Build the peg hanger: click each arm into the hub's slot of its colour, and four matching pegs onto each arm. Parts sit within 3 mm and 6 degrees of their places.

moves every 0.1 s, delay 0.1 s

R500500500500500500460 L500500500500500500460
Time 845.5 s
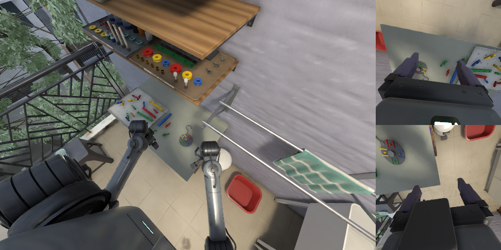C563 R526687283500600500578500437094e530647194 L444687310500600500423500563094e417647226

R498500498503498499460 L499500499500500500460
R496500495508494498460 L498500498501500500460
R493499489517487497500 L496500495502500499500
R490497482527479495500 L495499492502500497460
R491494476532475494500 L496497490503500496466
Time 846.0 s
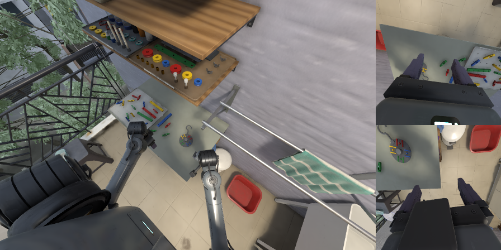C563 R523686279503597525588509454094e535651177 L443686308502600502423500563055e419647222

R495490474533474494500 L498494492505500496500
R499487474533474494460e560481427 L499492495505500497500
R506484472534474494460 L502490499504500497500
R511481469534474494460 L505489502504500497500
R521477462531477495460 L508489504504500497500
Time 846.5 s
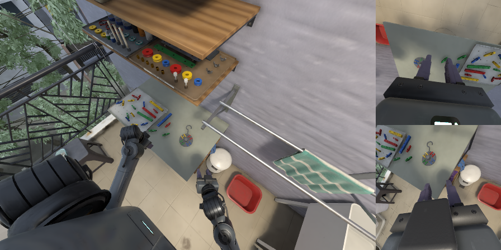C563 R523678263486564576599509510025e565639138 L443682306509599510423500563036e426645214

R532474455526480496500 L509489506503500498500
R543473452517487497500 L511489506503500498500
R550473453 L511489507503500498500
R554474455 L509490507502500498500
R557474457 L509490508502500498500
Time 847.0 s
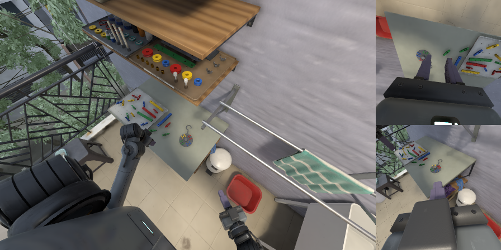C563 R549662235472544585595501531000e590598115 L449675310513598516423500563036e427646216

R559474459 L511490508502500499500
R560474461 L511490508502500499500
R559475464e515416522 L509491508502500499500
R557476466e504433519 L509491507502500498500
R549480473 L507493506
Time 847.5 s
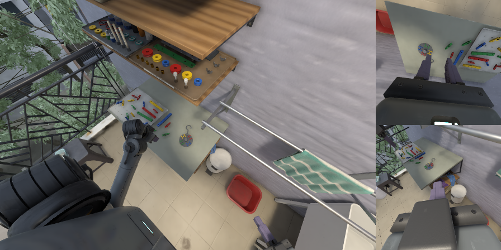C563 R576650216472544585595501531000e602550123 L454670313516597519423500563036e426648221

R538485480 L506495505
R525490487 L503497503
R515494493 L502498502
R508498497 L501499501
R503500499501500500500
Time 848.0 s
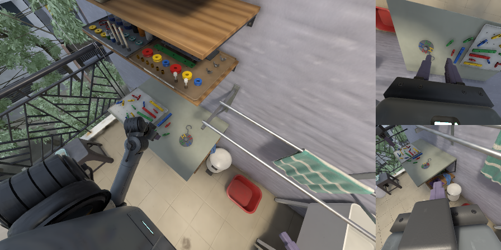C563 R588645209473544586595500530000e600541125 L456669315516597519423500563036e426648224

hold
hold
hold
R500502500 L500502500
R500506500e500505502 L500506500e500507499
R500512500e500511502 L500512500e499514499
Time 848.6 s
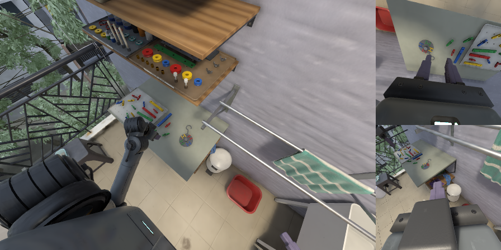C563 R588645209472543586595500530000e600543125 L456669315516597520423500563036e426649224

R500517501e500517501 L500517500e499519499
R500522500e500522499 L500522500e501519498
R500525500e501525498 L500525500e502519496
R500522500e500522499 L500522500e501519497
R500520500e500519500 L500520500e500519499
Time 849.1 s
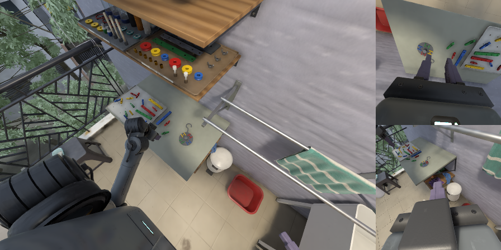C563 R588647209473543586595500530000e601545125 L456671315516597519423500563036e427649223

R500519500e500519500 L500520500e500519499
R500518500e500518500 L500519500e500519499
R500518500e499517500 L500517500e499519500
R500519500e500519500 L500518500e499519500
R500519500e500518500 L500519500e499519500
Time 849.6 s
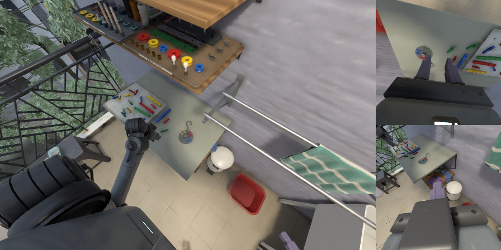C563 R588647209473543586595500530000e601545124 L456671315516597520423500563036e427649223

R500518500e499517500 L500518500e499520500
R500518500e499518500 L500518500e500520500
R500519500e500519500 L499519501e500520500
R500519500e500519501 L500519500e500520500
R500521500e500520500 L500521500e500520499
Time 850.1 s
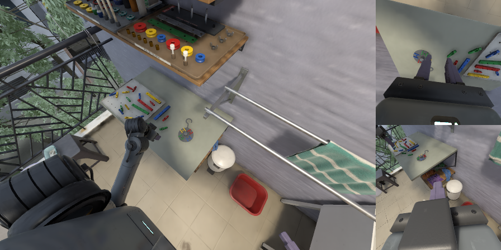C563 R588646209473543586595500530000e601543125 L456670315516597520423500563036e427648223

R500520500e500520500 L500521500e500520499
R500520500e500519500 L500520500e500520499
R500519500e500518500 L500518500e499520500
R500516500e499515501 L500515500e497520502
R500510500e499509502 L500510500e496517503
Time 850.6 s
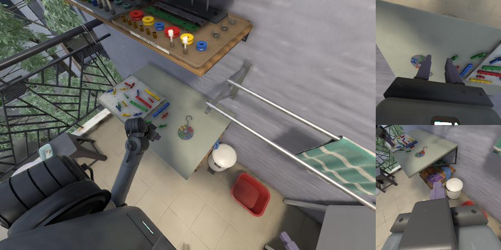C563 R588646209473543586595500530000e601543125 L456670315516597520423500563036e426648223

R500504500 Le498509502
hold
L500501500
hold
hold
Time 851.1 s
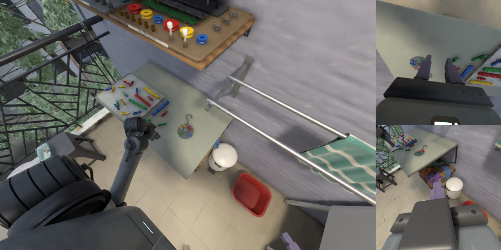C563 R588645209473543586595500530000e600541125 L456669315516597519423500563036e426648224

hold
B497504496
B492511489
L498500500501500500500 B487519481
B482527473
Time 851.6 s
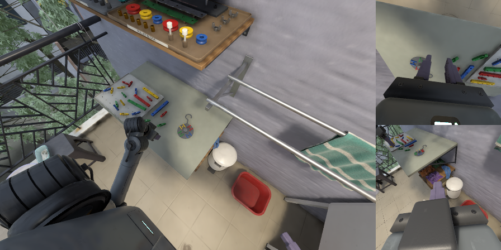C563 R588645209472543586595500530000e600541125 L456669315516597520422500563036e426648224

B476534466
B472541459
B469546454
B467551450
B465554447
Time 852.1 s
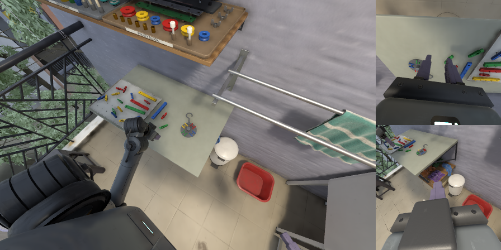C563 R588645209473543586595500530000e605541128 L456669315516597520422500563036e429648222

B464556445
B463556445
B464555445
B465553447
B467550450
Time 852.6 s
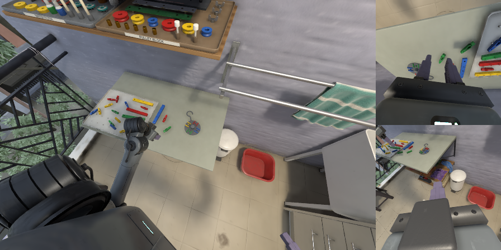C563 R588645209473543586595500530000e605541127 L456669315516597520423500563036e429648222

B470545455
R501500501 B474539460
B478533467
B482525474
B487518482
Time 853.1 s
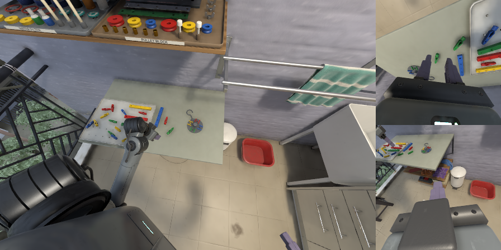C563 R588645209473543586595500530000e601541125 L456669315516597520423500563036e426648223

B493510490
hold
hold
hold
hold
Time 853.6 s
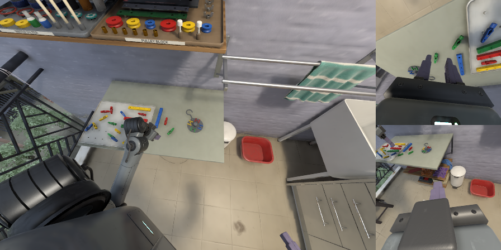C563 R588645209473543586595500530000e600542125 L456669315516597520423500563036e426648223

hold
hold
hold
L492501504500503501500
L482502509499508503500
L466504518499514505500
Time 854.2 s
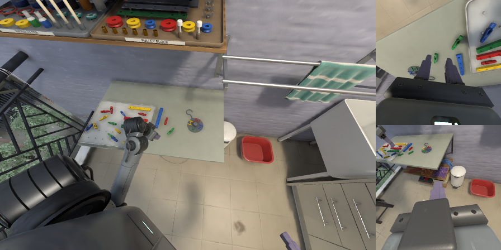C563 R588645209473543586595500530000e600541125 L452669317515597519426499568036e428649225

L452506525498520508500
L442509529497524509500
L436511532497526509500
L435514533496527508500
L437517532495527508500
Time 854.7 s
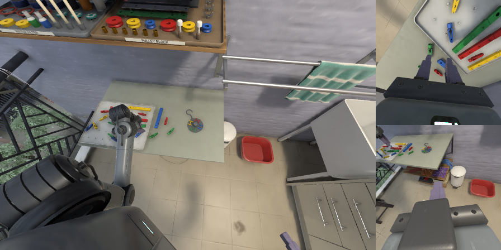C563 R588645209473543586595500530000e600541125 L421675332508599508464495593036e431652245

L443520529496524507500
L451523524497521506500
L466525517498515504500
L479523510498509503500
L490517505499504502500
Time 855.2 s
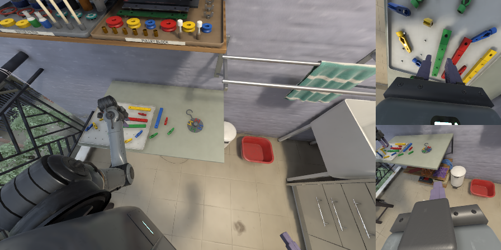C563 R588645209473543586595500530000e600541125 L398687344501600500497500600036e427650260

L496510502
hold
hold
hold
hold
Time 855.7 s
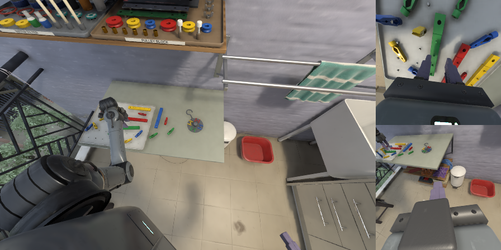C563 R588645209473543586595500530000e600541125 L397690344500600500498500600036e426650260

hold
L493498498
L485496495
L479495493
L478495493
L484499495
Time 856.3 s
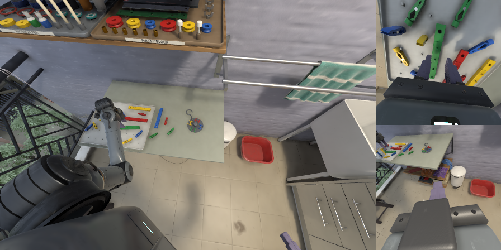C563 R588645209473543586595500530000e600541125 L391688342500600500498500600036e425650260

L492503497
hold
hold
hold
hold
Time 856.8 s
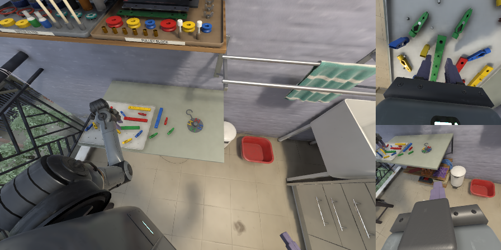C563 R588645209473543586595500530000e600541125 L387688341500600500498500600036e425650260

hold
L504504500
L508509500
L510514500
L509517500
L506516500
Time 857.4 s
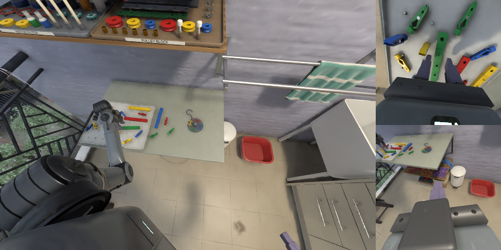C563 R588645209473543586595500530000e600541125 L391694341500600500497500600036e427650259

L503514500
L501510501
L501506500
L500502500
hold
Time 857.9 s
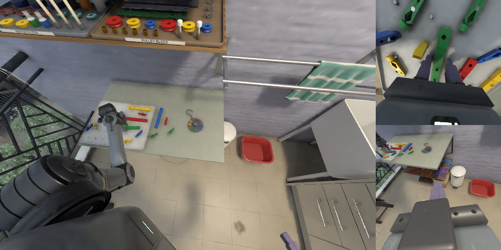C563 R588645209473543586595500530000e600541125 L392699341500600500498500600036e428650258

hold
hold
L500500500500501500464
hold
hold
hold
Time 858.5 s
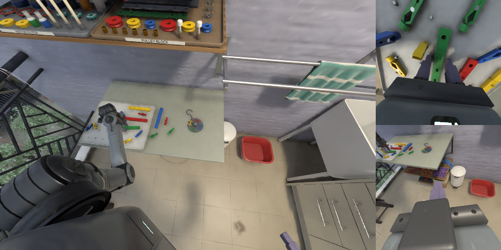C563 R588645209473543586595500530000e600541125 L392699341500600500498500600022e428650258

hold
hold
L500495500
L501487500
L510477499500505500500
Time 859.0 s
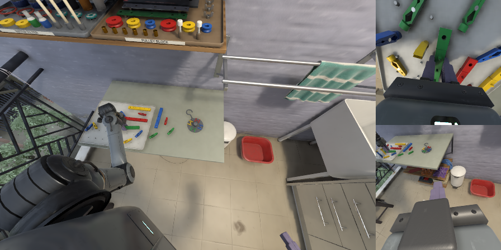C563 R588645209473543586595500530000e600541125 L393695341500600500499500600021e428650258

L527469498500513500500e499501492
L545469496500522500500
L558475495500529500500
L566482494499532500500
L569488494499534500500
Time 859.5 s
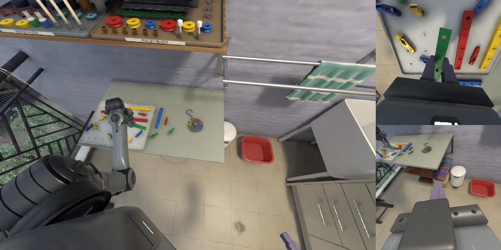C563 R588645209473543586595500530000e600542125 L421681338499600500546500589021e431651252

L570492494500535499500
L570494494500535499500
L570497495499535499500
L570499495499535499500
L571501495500535499500e515499505
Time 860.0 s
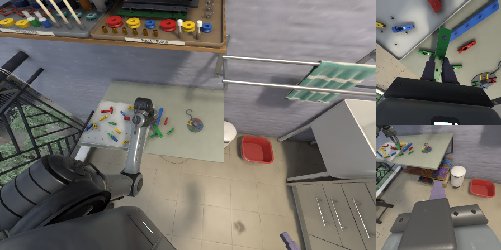C563 R588645209473543586595500530000e600542125 L459679335499600500591501541021e440651251

L571503494500535500500
L569506494500534500500
L570508495500534499500
L566512495500533499500
L559516496500529499500
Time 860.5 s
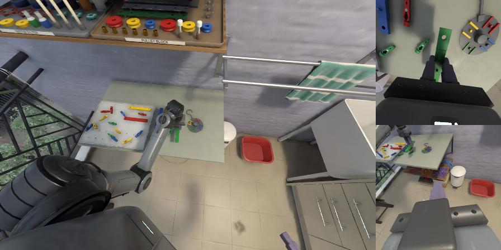C563 R588645209473543586595500530000e600542125 L493683332499600500599501484021e450650257

L546519497499523499500
L531520498499515499500
L517518498500508500500
L506513499
L501507500
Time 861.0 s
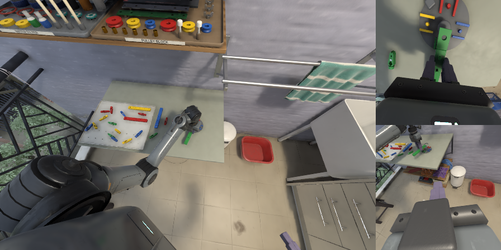C563 R588645209473543586595500530000e600541125 L508692331499600500591501459021e454648261

L499503500500500499500
hold
L500500500
hold
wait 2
L497501496499500501500
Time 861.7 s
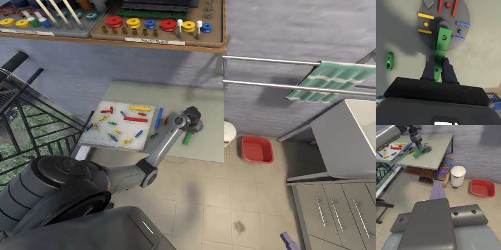C563 R588645209473543586595500530000e600541125 L508692331500600500591500459021e454648261

L495501492
L495501489499500500500
L495502489
L496505492
L498507496
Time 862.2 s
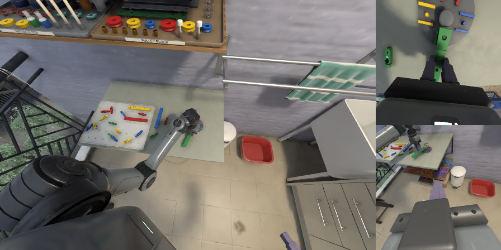C563 R588645209473543586595500530000e600541125 L506694326499600499591500459021e452649257

L499507499
L500506500
L500506500
L500507500
L500507500
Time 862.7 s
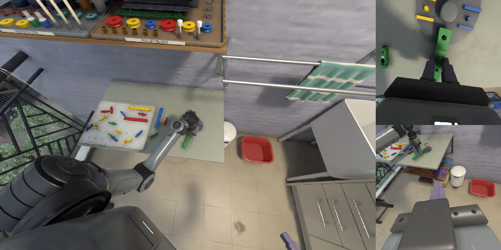C563 R588645209473543586595500530000e600541125 L506697326499600499591500459021e450650257

L500506500
L500504500
L500502500
hold
hold
